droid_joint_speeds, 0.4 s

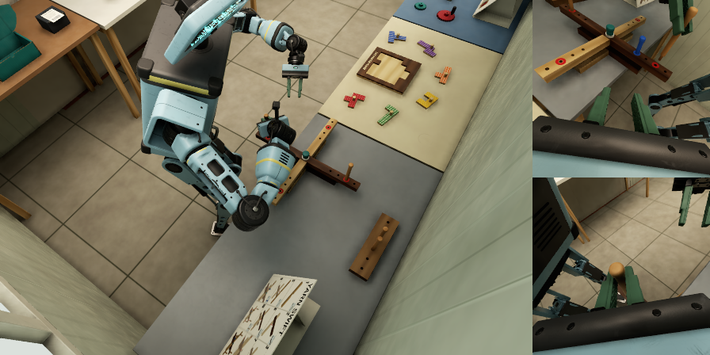R joints 79 45 -79 128 -75 51 -48, 275 -14 179, -35 75 -56, 91 42 0, 14. L joints 40 57 -34 118 -76 61 -58, 380 162 143, 0 -83 -55, -100 0 0, 34. Torso joints 469. Base. Camera 382 -891 1240, -7 50 -86, 100 8 -4

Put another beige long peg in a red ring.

[0.01, -0.03, -0.07, -0.06, 0.00, -0.04, -0.03, 0.89, 0.00, 0.00, 0.00, -0.01, 0.00, 0.00, -0.01, 0.69, 0.001, 0.000, 0.000, 0.000]
